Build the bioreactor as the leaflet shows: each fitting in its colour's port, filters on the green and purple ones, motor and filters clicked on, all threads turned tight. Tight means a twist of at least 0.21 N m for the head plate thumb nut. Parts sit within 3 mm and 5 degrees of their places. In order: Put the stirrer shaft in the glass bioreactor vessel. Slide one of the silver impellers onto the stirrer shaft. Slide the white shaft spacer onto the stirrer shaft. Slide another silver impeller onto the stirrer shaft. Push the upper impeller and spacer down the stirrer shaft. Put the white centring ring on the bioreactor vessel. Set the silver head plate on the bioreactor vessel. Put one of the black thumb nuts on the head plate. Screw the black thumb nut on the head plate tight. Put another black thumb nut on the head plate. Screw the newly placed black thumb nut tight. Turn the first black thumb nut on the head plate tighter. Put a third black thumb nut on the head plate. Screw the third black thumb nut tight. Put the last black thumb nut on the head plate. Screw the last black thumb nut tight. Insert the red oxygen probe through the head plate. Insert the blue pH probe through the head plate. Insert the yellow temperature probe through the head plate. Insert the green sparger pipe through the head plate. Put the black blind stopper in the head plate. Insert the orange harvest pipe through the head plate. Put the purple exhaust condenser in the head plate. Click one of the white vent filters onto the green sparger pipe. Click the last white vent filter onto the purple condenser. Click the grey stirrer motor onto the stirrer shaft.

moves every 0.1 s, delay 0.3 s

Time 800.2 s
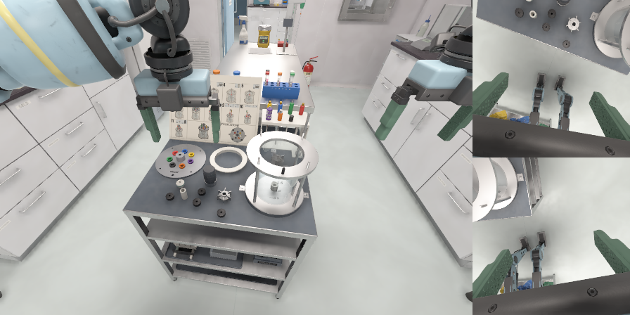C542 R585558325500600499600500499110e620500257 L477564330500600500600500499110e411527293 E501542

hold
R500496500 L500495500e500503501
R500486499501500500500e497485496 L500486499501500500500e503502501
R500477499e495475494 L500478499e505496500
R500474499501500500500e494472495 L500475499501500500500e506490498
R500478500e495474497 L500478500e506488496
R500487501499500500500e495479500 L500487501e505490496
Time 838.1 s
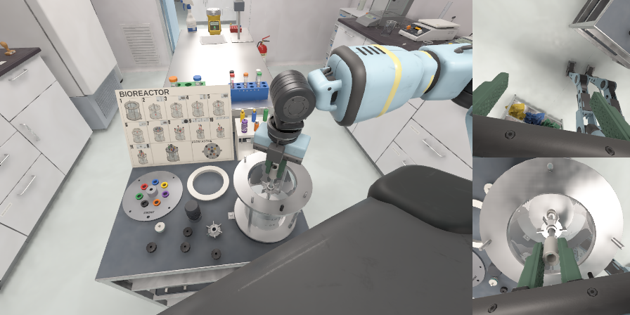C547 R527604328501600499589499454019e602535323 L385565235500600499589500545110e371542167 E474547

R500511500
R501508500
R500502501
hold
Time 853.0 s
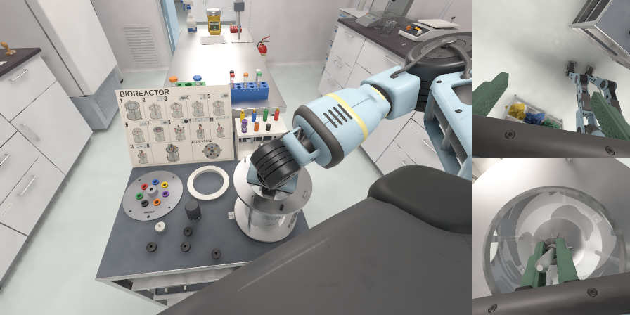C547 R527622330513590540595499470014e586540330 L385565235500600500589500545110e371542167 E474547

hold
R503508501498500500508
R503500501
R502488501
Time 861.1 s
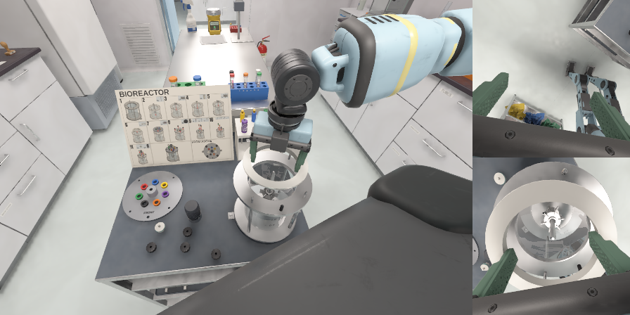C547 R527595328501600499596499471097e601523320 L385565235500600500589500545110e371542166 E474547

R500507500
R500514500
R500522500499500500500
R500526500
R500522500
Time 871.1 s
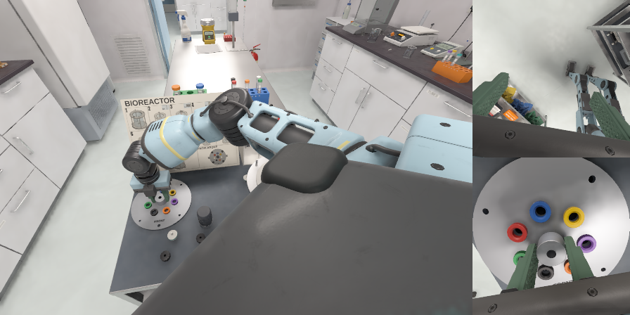C545 R435654345501600500599499510036e502563339 L392565189501600500565500576110e406543120 E451545

R500454500e507470508
R500450500e508470507
R499449500e508471506
R500450499e508472505
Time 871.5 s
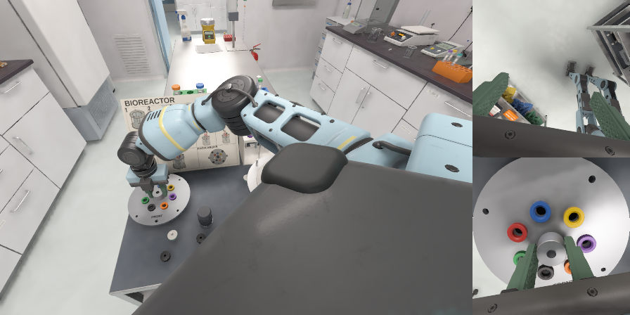C546 R436643345501600500599499510036e504558340 L392565189501600500565500576110e406543120 E451545

R500450500e508472503
R499449500e508475502
R500450499e507476501
R501456499e505477499
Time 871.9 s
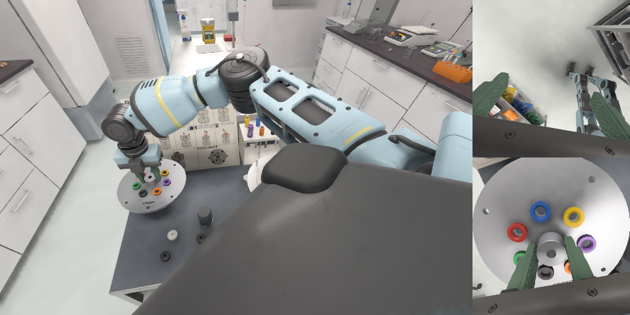C546 R436622345501600499599499510036e508545343 L392565189501600500565500576110e406543120 E451545

R500459500e504479498
R500467500e503484498
R500477500
R499487500
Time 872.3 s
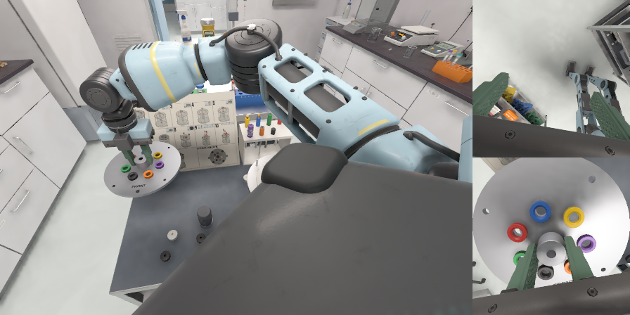C545 R436602345501600499599499511036e511535344 L392565189501600500565500576110e406543120 E451545

hold
R500498499
hold
hold
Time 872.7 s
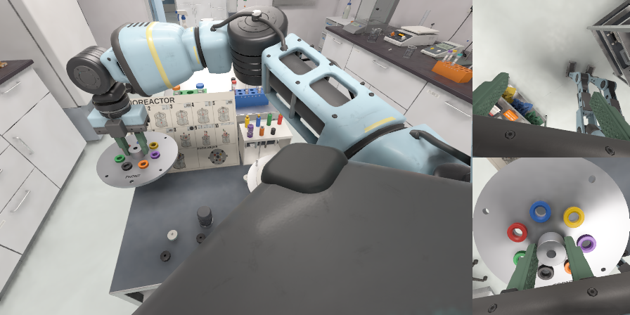C545 R436595345501600499599499511036e511530343 L392565189501600500565500576110e406543120 E451545

hold
B498501496
B493503483
B487507466
B481512451
B477515441
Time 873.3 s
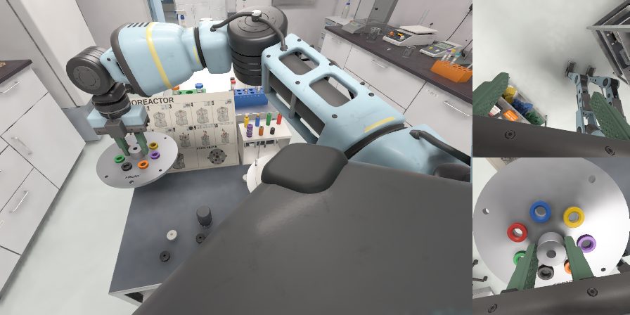C546 R436595344501600499599499511036e512530342 L392565189501600500565500576110e406543120 E451545

B475516435
R500497499 B475515436
B477514441
B481512451
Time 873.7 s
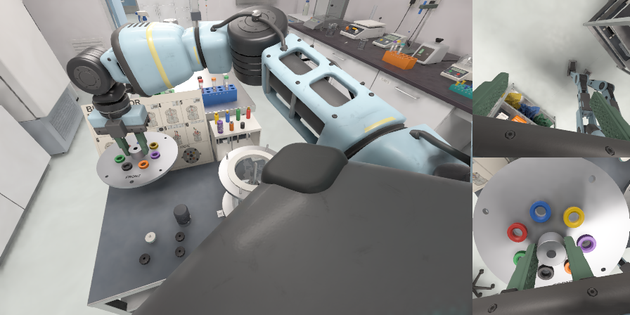C545 R436595345501600499599499511036e507530344 L392565189501600500565500576110e408543119 E451545

B487508466
B494503484
hold
hold
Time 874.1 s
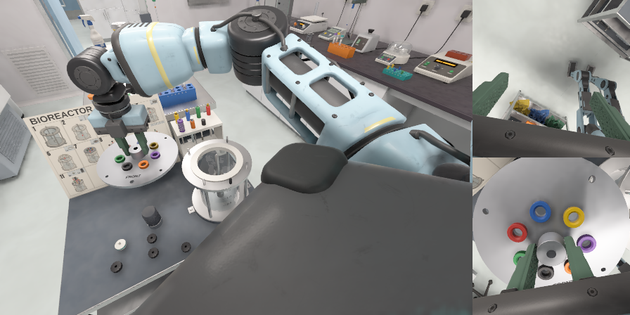C545 R436595345500600499599500511036e509530344 L392565189501600500565500576110e406543120 E451545

hold
hold
hold
hold
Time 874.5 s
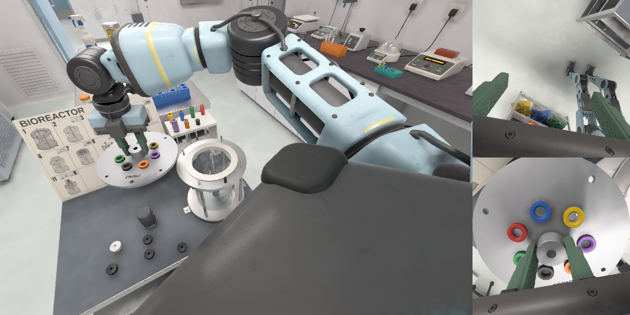C546 R436595345501600499599499511036e512530343 L392565189501600499565500576110e406543120 E451545

hold
R504491500500499500500
R511484500500497500500
R522482500500494500500
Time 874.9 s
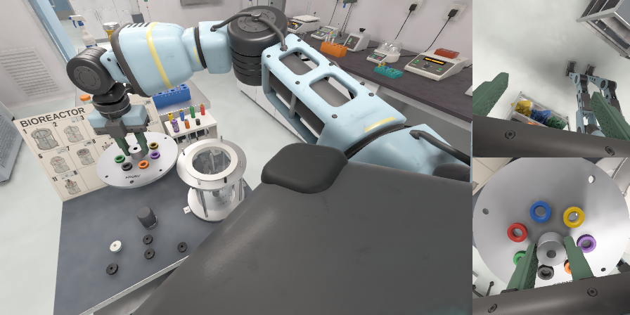C546 R436595345501600499599499511036e511530343 L392565189501600500565500576110e406543120 E451545

R533486500500492500500
R540491501500490500500
R543495501500489500500
R544499500500488500500e542498510
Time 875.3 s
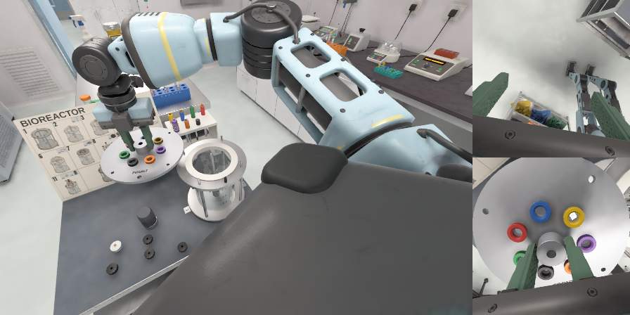C545 R443590345501600499598499517036e517528345 L392565189501600500565500576110e406543120 E451545

R543502500500489500500e543500508
R538505500500490500500e536505506
R531507500499492499500e528506504
R520505501500495500500e520504502
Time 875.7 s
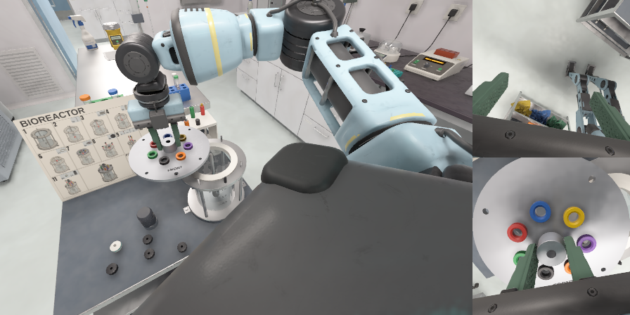C545 R463590345500600500593500536036e539527351 L392565189501600500565500576110e406543120 E451545

R511506500500498500500e510503501
R504502499500499500500
hold
hold
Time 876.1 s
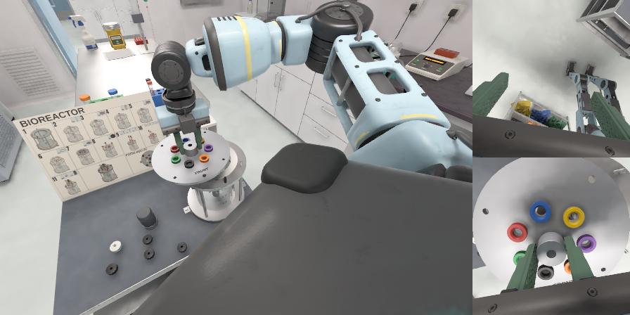C546 R473593345500600499590500543036e548529352 L392565189501600500565500576110e406543120 E451545

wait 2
R504498502
R510499505
R516500508
R519500510
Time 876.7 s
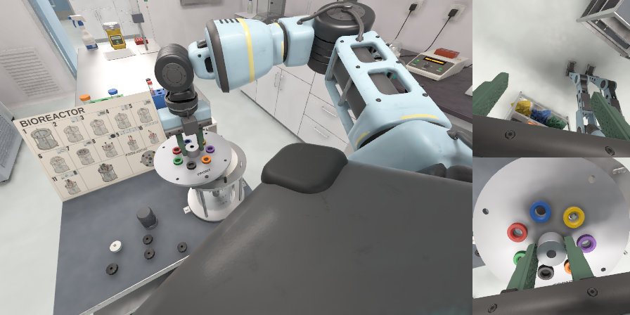C545 R474594345500600499590500544036e549529353 L392565189501600500565500576110e406543120 E451545

R519501510500500499500
R518501509
R511503505
R504504501
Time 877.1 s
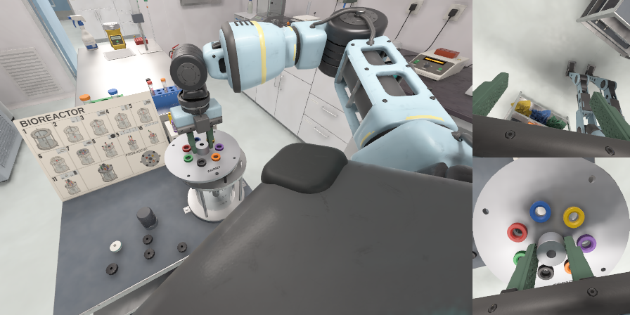C545 R480595349500600499590500544036e555531353 L392565189501600500565500576110e406543120 E451545

R500505499
R499506499
R500507499
R500507500
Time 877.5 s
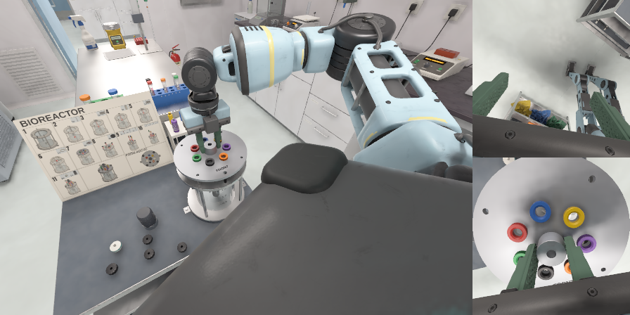C545 R484598351501600499590500544036e560533353 L392565189501600500565500576110e406543120 E451545

R500507500
R500505500e499499500
R500502499e500499500
R500500499e501500500
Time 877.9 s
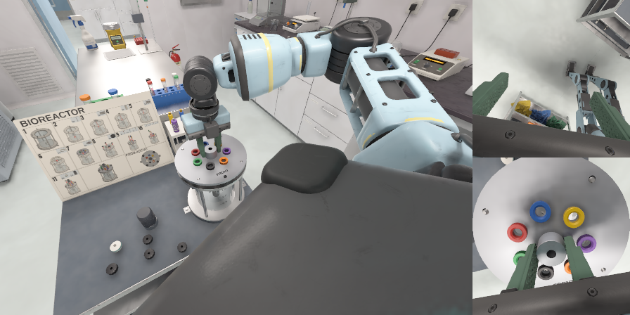C545 R484602351501600499590499544036e559535353 L392565189501600500565500576110e406543120 E451545

Re501500500
hold
hold
hold
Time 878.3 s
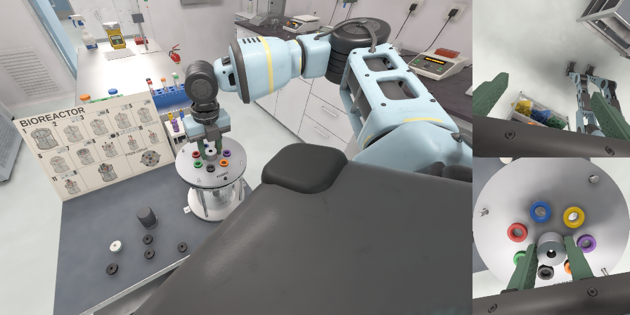C545 R484604351501600499590500544036e559535353 L392565189501600500565500576110e406543120 E451545

R500501500500500500513
hold
hold
hold
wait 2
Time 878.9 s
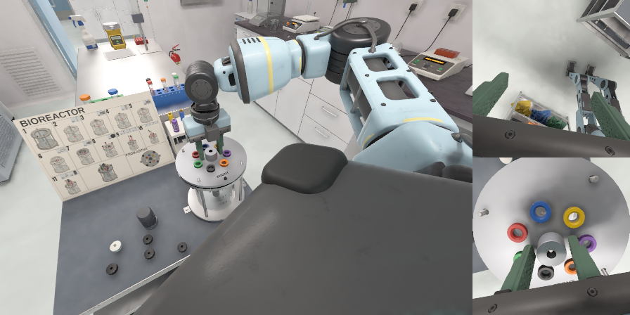C545 R484604351501600499590500544049e559535353 L392565189501600500565500576110e406543120 E451545

R500493500
R499485499
R492477493
R483474485500498500490e482483498
R470486474500497500500
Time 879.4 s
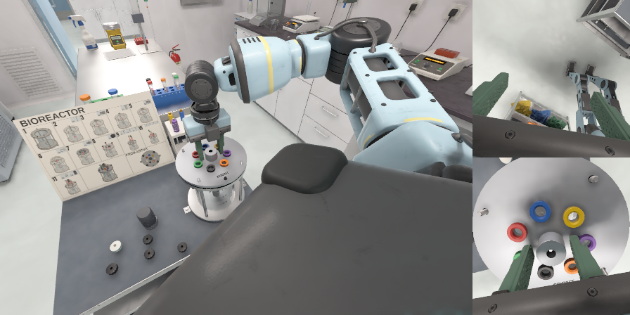C545 R484602351501600499590500544049e560534353 L392565188501600500565500576110e406543120 E451545

R460502465500496500500
R457515461500496499500
R457518462500496500500e448501494
R458522462500496501500e446504490
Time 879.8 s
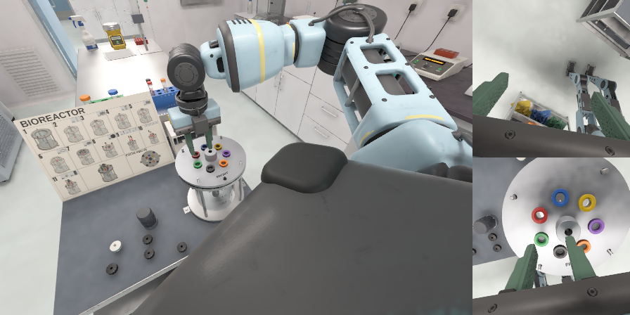C545 R476594345500600500589500546039e551530353 L392565189500600500565500576110e406543120 E451545

R459525463500496501500e448507487
R459526463500496501500
R460529464500496500500
R461531466500496500500
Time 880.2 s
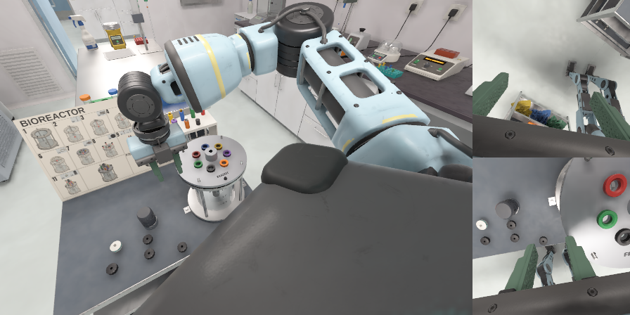C545 R458602328502600500586499551039e529530350 L392565189501600499565500576110e406543120 E451545

R462531466500496501500e455520475
R462533467500496501500e458521472
R464535468500496501500e460525469
R465539469500496501500e464530467
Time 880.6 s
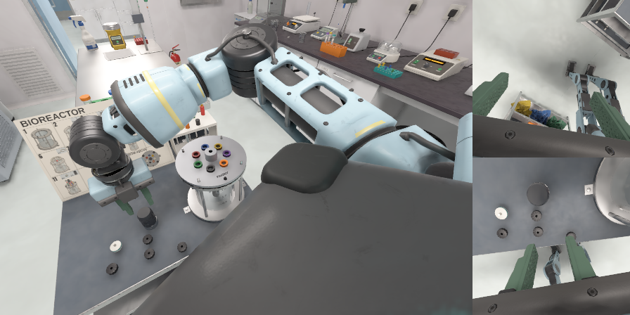C545 R440615313502600500583498556039e506537342 L392566189501600500565500576110e406543120 E451545

R468541472500497501500e468532465
R475540478500498500500e476531468
R482535485500498501500e484527475
R489527493e491520484
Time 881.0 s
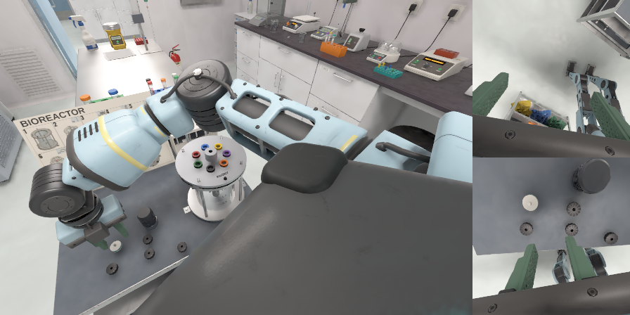C545 R424630298502600500579499561039e488548328 L392565189501600500565500576110e406543120 E451545

R495518498
R499509500
R500503500
hold
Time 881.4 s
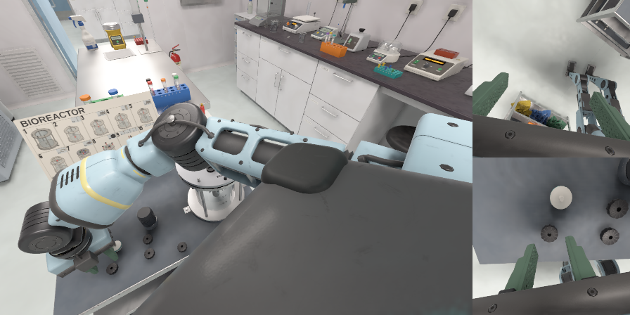C545 R416645291501600500577499563039e481560316 L392565189501600500565500576110e406543120 E451545

hold
R500504501
R500510501
R500516500500499500500
R500518500
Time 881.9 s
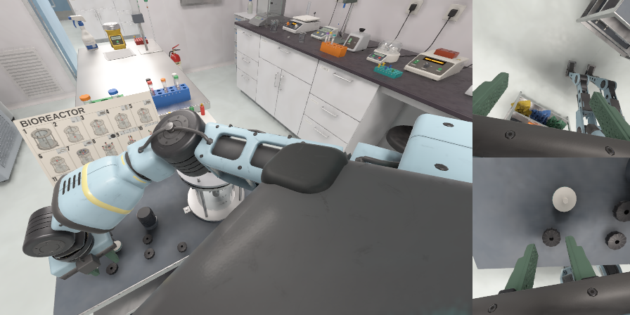C545 R415648291501600500577499563039e480562315 L392565189501600500565500576110e406543120 E451545

R501515500
R500510500
R500506500
R500503500
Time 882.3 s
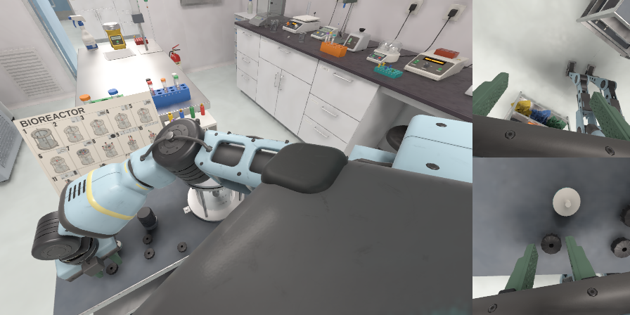C545 R415654291501600500577499564039e480566314 L392565189501600500565500576110e406543120 E451545

hold
hold
R500500500500500500474
hold
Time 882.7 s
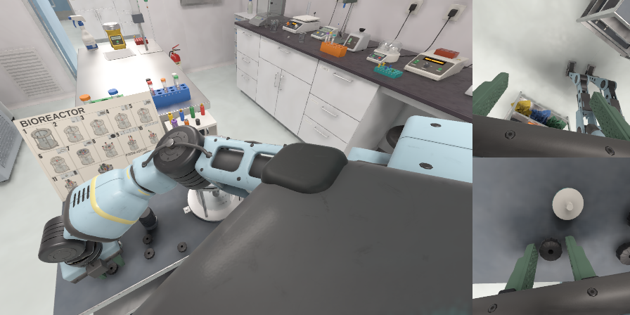C545 R415657291501600500577499564039e480568313 L392565189501600500565500576110e406543120 E451545

hold
hold
hold
hold
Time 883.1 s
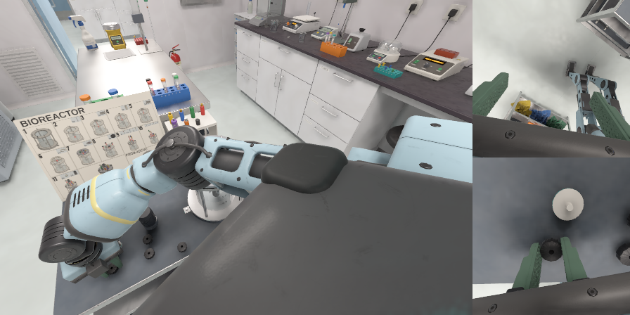C545 R415657291501600500577499564026e480568313 L392565189501600500565500576110e406543120 E451545

R500491500
R501481501500499500500
R506467507500497499500e505474516
R512458514500494499500e511467525
R518453522500490500500e519464532
R525454528499487499500e527466536
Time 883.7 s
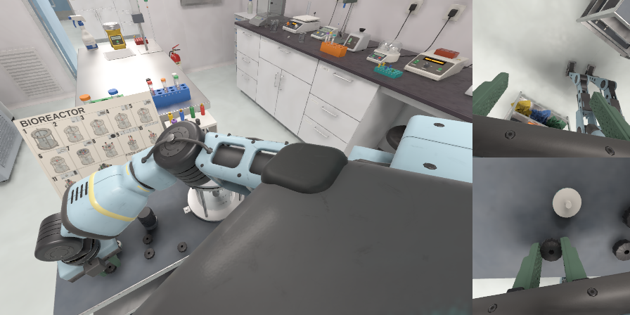C545 R415653291500600501576499565026e481566314 L392565189501600500565500576110e406543120 E451545

R529456533499485499500e533469536
R532460536500483499500e537473534
R533462538500482500500e540475531
R534466539500482499500e542478528
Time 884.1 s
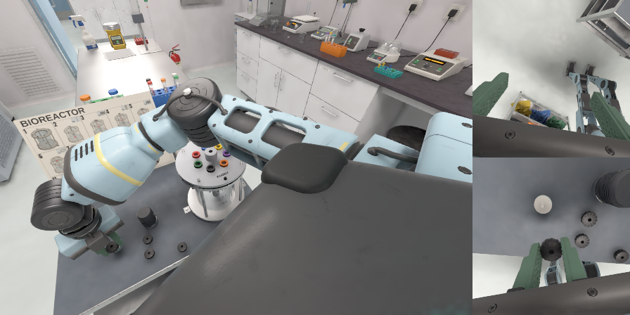C545 R425631301501600500565499576026e492548332 L392565189501600500565500576110e406543120 E451545

R535468540500482499500e542482524
R536470540500481499500e546485522
R536471542500480500500e548487519
R537474542500480500500e546489515
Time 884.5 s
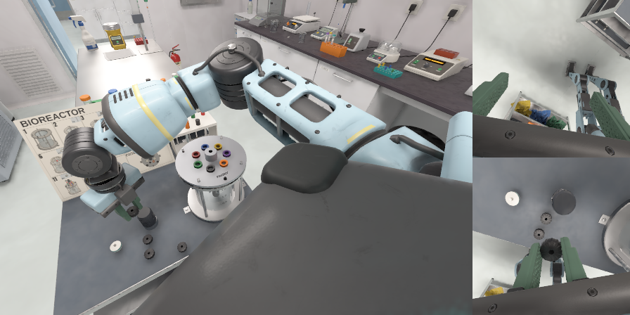C545 R438617316501600500545500589026e505540342 L392565189501600500565500576110e406543120 E451545

R537475543500480500500
R538478543500480499500
R538480544500480499500
R538481544501479500500e543499504
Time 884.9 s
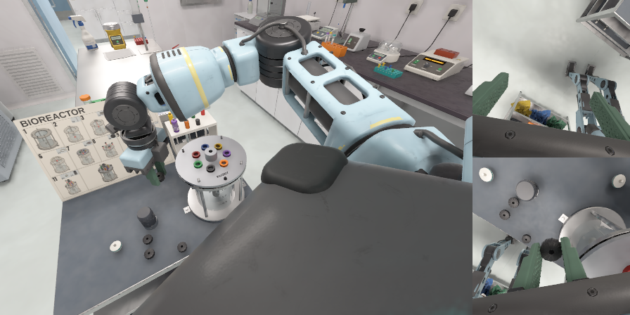C545 R453604333500600499517501599026e526534350 L392565189501600500565500576110e406543120 E451545

R539486545501479500500e540501502
R539491544500479499500e535503500
R535499539500481499500e529505499
R527508531501485500500
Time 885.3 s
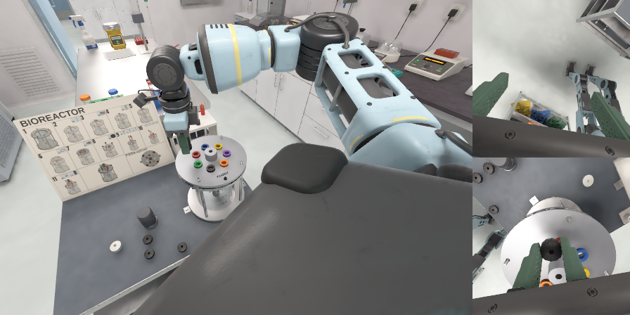C545 R473594354500600499482501598026e551533353 L392565188501600500565500576110e406543120 E451545

R516516519500491499500
R506514508500496500500
R502508502
hold
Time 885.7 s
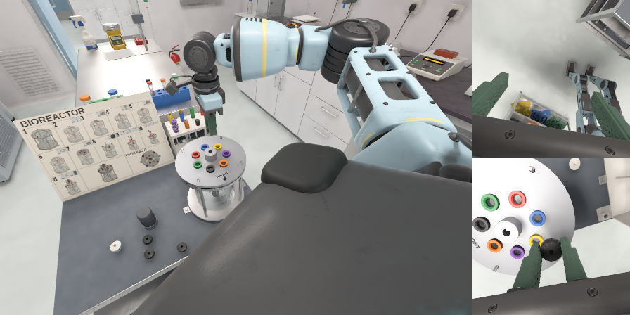C545 R485595369500600499459501591026e559536354 L392566189501600500565500576110e406543120 E451545

hold
R499500500
hold
R502502501
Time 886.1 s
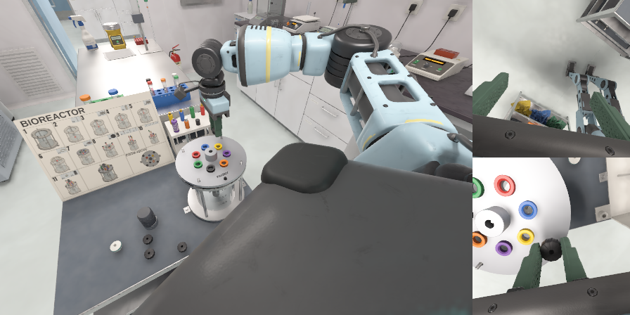C545 R487599371500600499456501590026e561538354 L392565189501600500565500576110e406543120 E451545

R506503502
R508505503
R508507504
R505508503
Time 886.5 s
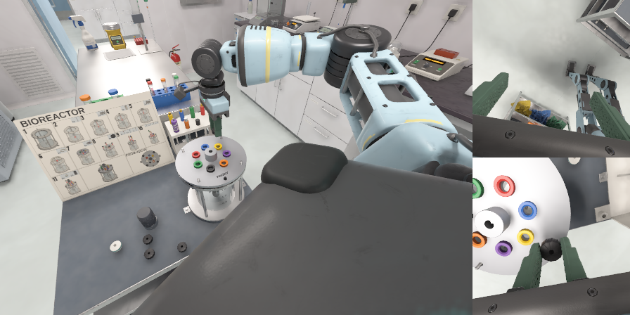C545 R487599371500600499456501590026e561538354 L392565189501600500565500576110e406543120 E451545

R502508501
R500507500
R500506500
R500504500
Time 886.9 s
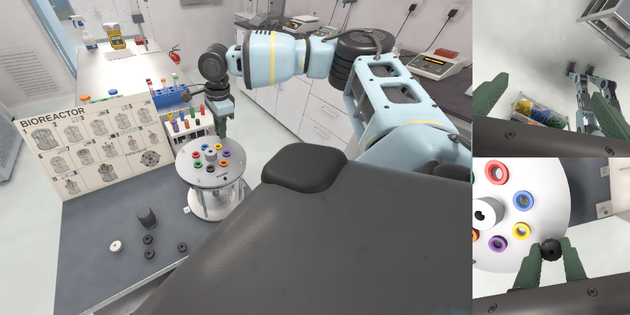C545 R490602373500600499456501590026e563539353 L392565189501600500565500576110e406543120 E451545

R499502500500501500500
R499501500500508500500
R499501500500518500500
R499501500500534500500e499497500
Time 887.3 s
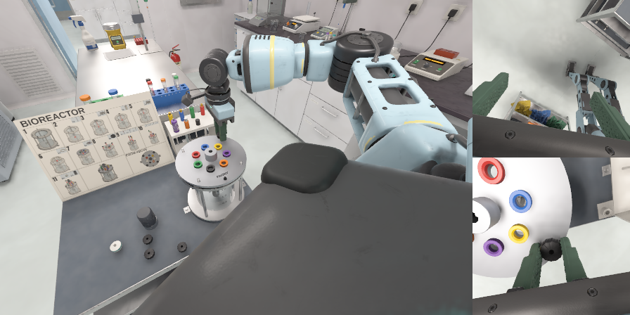C545 R490604373500600499456501590026e563540354 L392565189501600500565500576110e406543120 E451545

R499501500500546500500
R499501500500539500500
R499501499500526500500
R499501499500513500500
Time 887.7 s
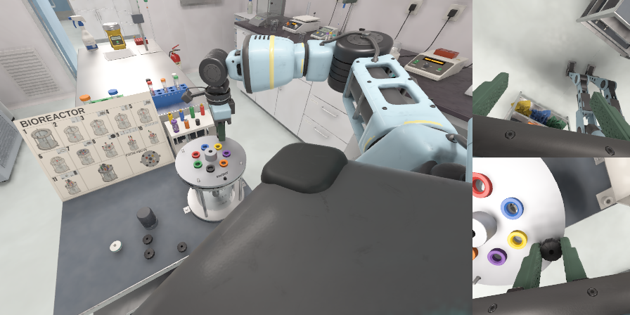C545 R490604373500600499483501599026e563540353 L392565189501600500565500576110e406543120 E451545

hold
hold
R499501499500500500510
hold
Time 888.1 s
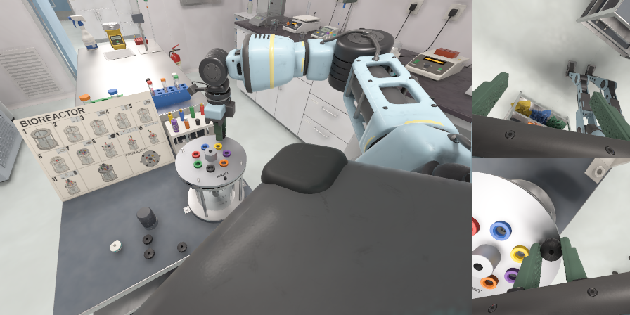C545 R490604373501600499525501597026e563539353 L392565189501600500565500576110e406543120 E451545

hold
hold
R501498500
R501492500
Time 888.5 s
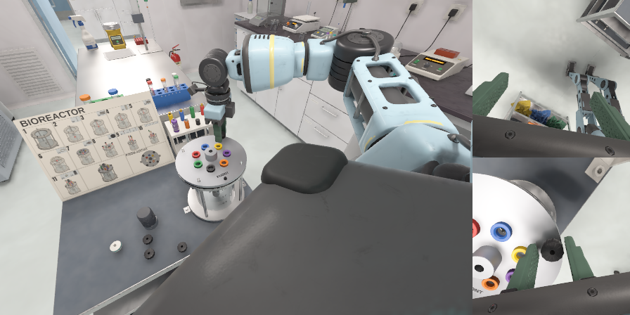C545 R490604372501600499525501597036e563540353 L392565189501600500565500576110e406543120 E451545

R500486501499500502500
R499489505495500508500e510498498
R499497509492501513500
R500505507494501509500
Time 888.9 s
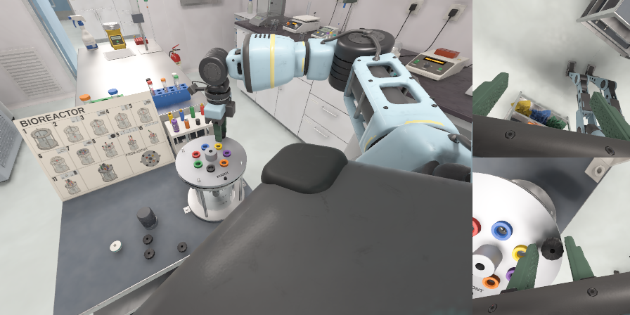C545 R490603372501600499525501597036e564539353 L392565189501600500565500576110e406543120 E451545

R499508503498500504500
R493506502
R488504505
R490505511
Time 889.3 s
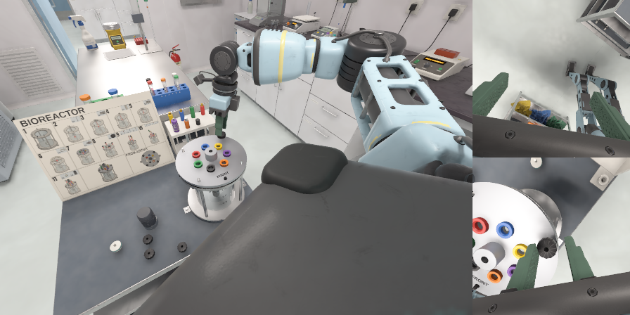C545 R490601375487599491525512596036e568540352 L392565188501600500565500576110e406543120 E451545

R498505515
R508505513
R514505507
R515505498501500499500
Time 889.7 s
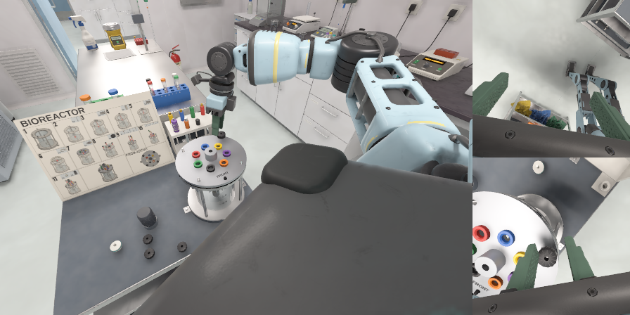C545 R487601377486599490525513596037e565540354 L392565189501600500565500576110e406543121 E451545

R512505490
R503505486
R494505487
R488505494
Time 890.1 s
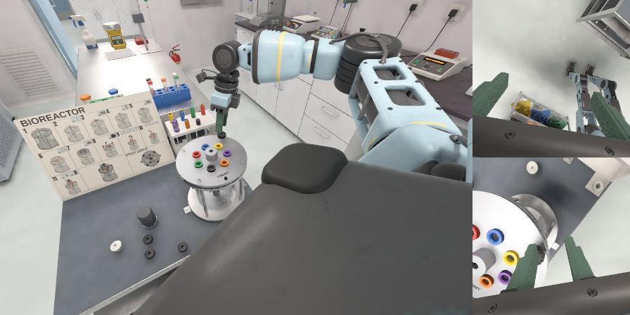C545 R490601380485598491525513596036e568541353 L392565189501600500565500576110e406543120 E451545

R486505502e484496503
R490505510
R498505514
R507505512
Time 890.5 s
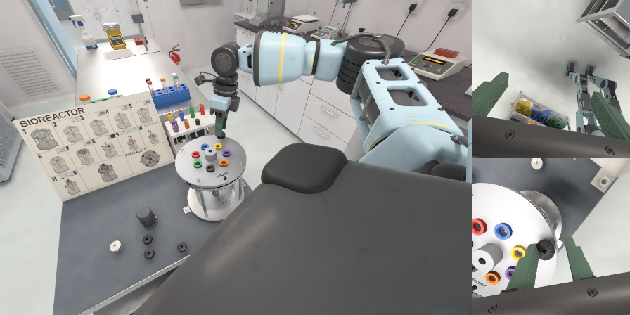C545 R489601376486599491525512596036e567541353 L392565189501600500565500576110e406543121 E451545

R514505507
R516505499
R512505490
R503505486
